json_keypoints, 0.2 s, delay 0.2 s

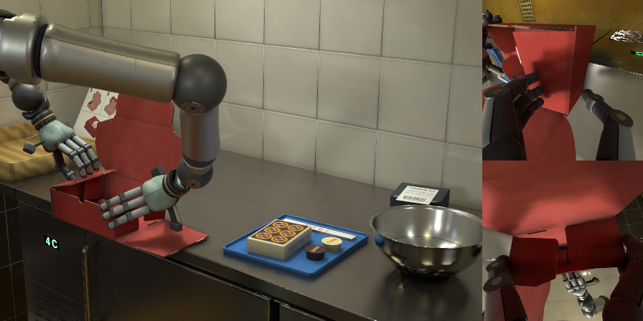R 501 -98 47, 1 82 -58, -100 6 7, 126, tips 0 -92 135, 23 90 135, 0 100 130, -23 93 134. L 503 118 91, 23 -53 -82, 8 84 -53, 61, tips 0 41 145, 23 -46 146, 0 -39 147, -23 -39 147. Base. Camera -558 -1325 632, 73 63 -28, 65 -76 0
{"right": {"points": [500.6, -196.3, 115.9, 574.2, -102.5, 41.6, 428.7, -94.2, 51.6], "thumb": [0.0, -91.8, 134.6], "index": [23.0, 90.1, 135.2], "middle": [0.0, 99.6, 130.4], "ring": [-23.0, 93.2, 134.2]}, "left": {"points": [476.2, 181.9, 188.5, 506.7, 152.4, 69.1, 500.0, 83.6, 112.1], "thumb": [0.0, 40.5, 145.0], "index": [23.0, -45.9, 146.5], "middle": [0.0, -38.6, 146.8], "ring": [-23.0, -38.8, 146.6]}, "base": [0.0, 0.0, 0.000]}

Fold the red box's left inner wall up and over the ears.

{"right": {"points": [500.6, -196.0, 115.9, 574.3, -102.4, 41.5, 429.0, -93.8, 51.4], "thumb": [0.0, -89.4, 136.2], "index": [23.0, 90.8, 135.6], "middle": [0.0, 101.6, 128.4], "ring": [-23.0, 91.0, 135.6]}, "left": {"points": [474.7, 164.4, 194.3, 502.7, 147.1, 73.5, 498.1, 82.6, 102.5], "thumb": [0.0, 32.0, 144.0], "index": [23.0, -39.4, 146.6], "middle": [0.0, -32.9, 146.8], "ring": [-23.0, -33.1, 146.6]}, "base": [-0.1, 0.0, 0.000]}
